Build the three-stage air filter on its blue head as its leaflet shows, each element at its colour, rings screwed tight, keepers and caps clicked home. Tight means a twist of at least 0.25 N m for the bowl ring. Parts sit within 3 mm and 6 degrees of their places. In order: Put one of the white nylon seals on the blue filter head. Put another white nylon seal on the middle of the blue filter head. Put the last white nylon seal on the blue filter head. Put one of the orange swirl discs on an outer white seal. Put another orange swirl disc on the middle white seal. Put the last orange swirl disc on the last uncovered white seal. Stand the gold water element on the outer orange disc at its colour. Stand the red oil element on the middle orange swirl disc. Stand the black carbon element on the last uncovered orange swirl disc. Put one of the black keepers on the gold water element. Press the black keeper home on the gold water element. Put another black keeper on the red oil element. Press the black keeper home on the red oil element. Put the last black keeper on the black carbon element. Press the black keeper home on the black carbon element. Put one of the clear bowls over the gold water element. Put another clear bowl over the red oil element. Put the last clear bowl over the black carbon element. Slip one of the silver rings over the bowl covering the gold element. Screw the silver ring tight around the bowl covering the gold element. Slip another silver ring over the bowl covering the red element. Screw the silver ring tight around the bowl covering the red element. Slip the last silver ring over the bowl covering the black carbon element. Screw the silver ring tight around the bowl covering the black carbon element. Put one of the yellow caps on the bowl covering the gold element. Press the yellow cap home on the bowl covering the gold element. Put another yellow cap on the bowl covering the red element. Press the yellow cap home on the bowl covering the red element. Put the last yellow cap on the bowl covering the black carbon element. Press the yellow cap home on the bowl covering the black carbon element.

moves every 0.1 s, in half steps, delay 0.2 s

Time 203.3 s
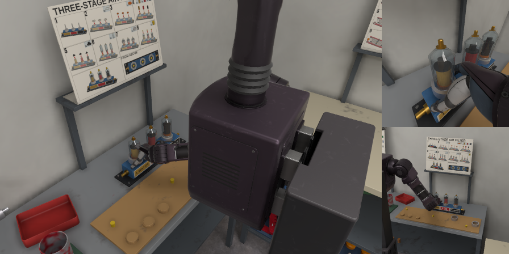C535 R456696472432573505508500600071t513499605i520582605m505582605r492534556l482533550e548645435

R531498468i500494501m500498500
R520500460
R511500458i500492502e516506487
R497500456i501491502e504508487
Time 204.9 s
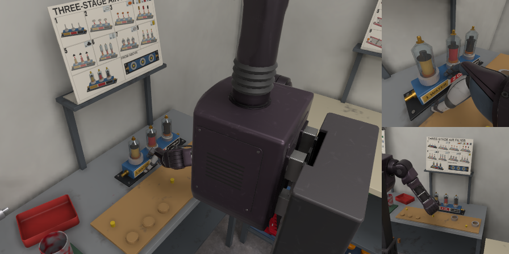C535 R468696469432573505508500600069t513499605i520580605m505580605r492534556l482533550e559644435

R482496477
R507498479
Rm500498500
hold
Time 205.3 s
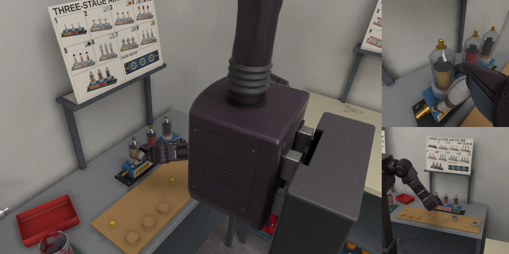C535 R456696472432573505508500600071t513499605i520582605m505582605r492534556l482533550e548645435

R499498492i500496501m500496500
Ri500495501
R509498490i500494501m500495500
R522498486i500493501m500494500
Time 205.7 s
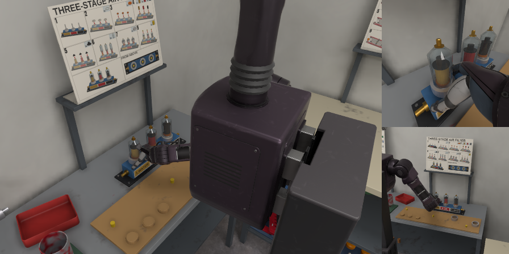C535 R457696472432573506508500600073t513499605i520584604m505584605r492534556l482533550e549645435

R531498481
R534498472i499492502m500495500
R526498463i499491502m500497500
R517498457i500489502m500501500
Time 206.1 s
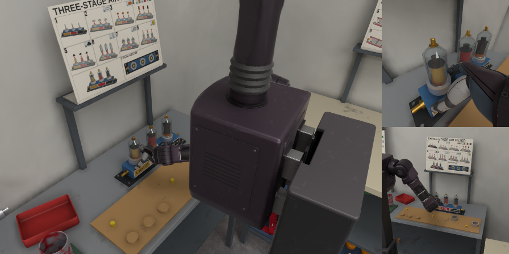C535 R461696471432574506508500600071t513499605i520584604m505580605r492534556l482533550e552645434

R502500453m500503500e512506486
R488500455i501489501e498508486
R475500460e485510484
R462502466i502489501e473510484
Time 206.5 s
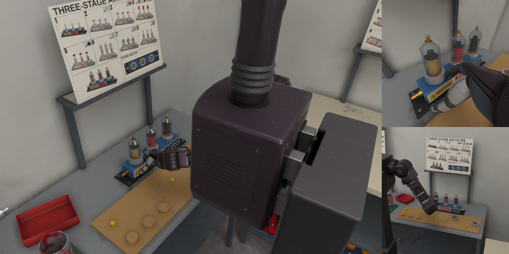C535 R465695464433574506509500600070t513499605i518583605m505579605r492534556l482533550e557646432

R465502471i503495501e477508486
R490502467i501504500e498508486
R528500485i500507499e528500499
R563498526i500507499e556482521
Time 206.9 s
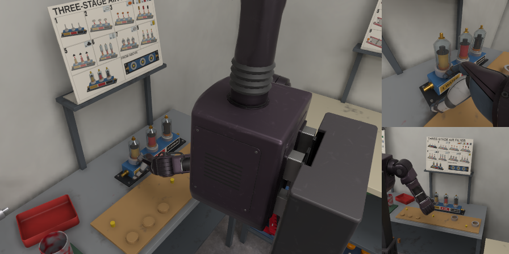C535 R460696457432573506508500600065t513499605i520572606m505580605r492534556l482533550e553649428

R558498569e547470541
R518500596i500502500e506472550
R462500589e456484540
R418498554e418498518
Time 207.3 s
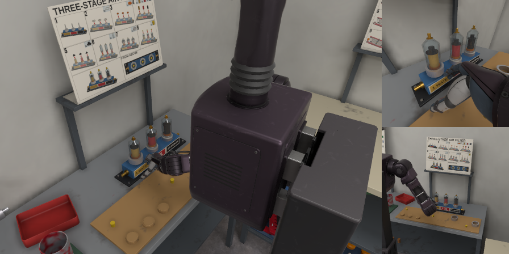C535 R469695461432573505508500600069t513499605i520580605m505580605r492534556l482533550e561646431

R419498514e423506499
R461498482e466506492
R506498475
R531498479
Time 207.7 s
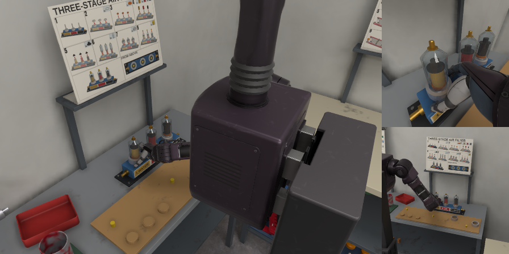C535 R459696474432573505508500600069t513499605i520580605m505580605r492534556l482533550e549645436

R537498478
R534498472i500495501m500497501
R525498465m500499500
R515500459i500492501
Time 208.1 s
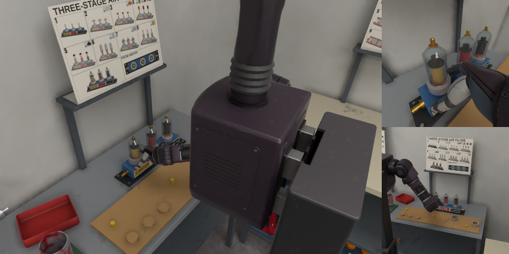C535 R461696470432573505508500600072t513499605i520585604m505581605r492534556l482533550e553645435

R503500455i500491502
R490500455i501490502
R477500457e486510486
R462500466i502488502e474508490
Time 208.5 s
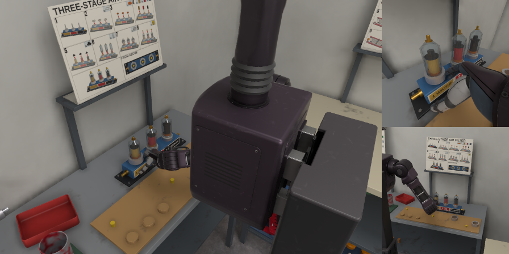C535 R465696464432574506509500600072t513499605i519585604m505580605r492534556l482533550e557646432

R462502468i503488502e476508490
R483504468i503494500
R524502486i501503500
R563498526i500506499
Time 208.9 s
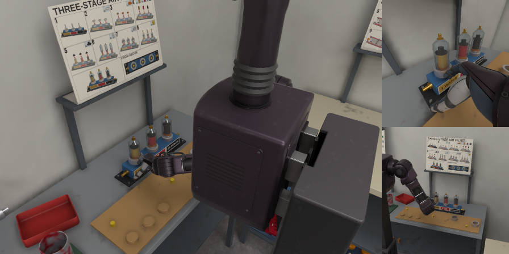C535 R460695457432573506509500600067t513499605i519575606m505580605r492534556l482533550e553649428

R560498569i500507499
R519498598e507470552
R463500591i500502500e457480544
R418500554e418496520
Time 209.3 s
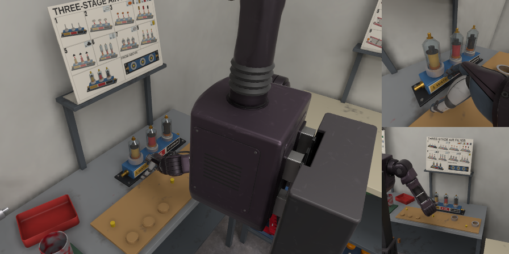C535 R467696459432573506508500600068t513499605i520578606m505580605r492534556l482533550e561646431

R419500512e423506499
R461496482e466506492
R506496475e509504492
R531498479e530502495
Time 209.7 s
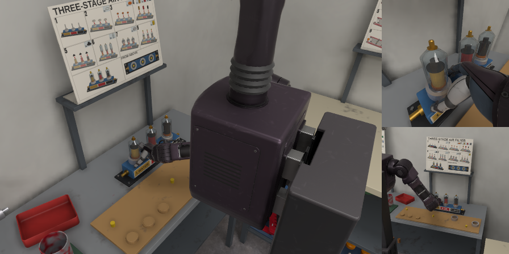C535 R457696474432573505508500600070t513499605i520581605m505580605r492534556l482533550e549645436

R537498478e538502496
R534498472i500495501e537502494
R525498465i500493501e531504489
R515498459i500492501e522506484
